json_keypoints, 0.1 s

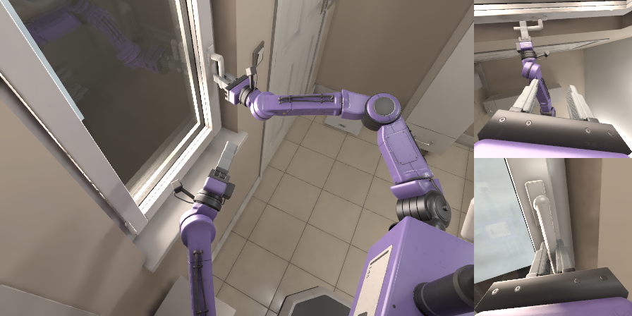R 781 -403 1241, 97 -26 0, -26 -97 0, 17. L 569 -107 1294, 14 -97 20, -31 15 94, 57. Camera 327 265 1901, 29 -49 -82, -87 -49 -1
{"right": {"points": [665.3, -371.9, 1240.8, 785.9, -385.4, 1241.1, 776.4, -420.8, 1241.0]}, "left": {"points": [551.2, 9.3, 1269.5, 556.7, -101.1, 1330.0, 580.4, -112.7, 1257.6]}}

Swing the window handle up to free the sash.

{"right": {"points": [669.1, -368.6, 1242.4, 787.6, -390.2, 1241.5, 782.4, -409.5, 1240.5]}, "left": {"points": [552.9, 9.2, 1268.7, 558.5, -101.2, 1329.2, 582.0, -112.9, 1256.8]}}
